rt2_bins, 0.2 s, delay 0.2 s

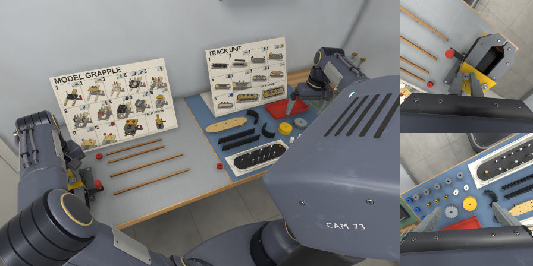R 410 -453 162, 0 0 -100, 34 94 0, 110. L 449 391 123, 0 0 -100, -50 87 0, 15. Base. Camera -43 204 749, 61 -29 -73, -39 -92 4

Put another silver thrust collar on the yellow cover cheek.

0 128 128 128 128 128 128 0 128 128 127 128 128 128 186 128 128 128
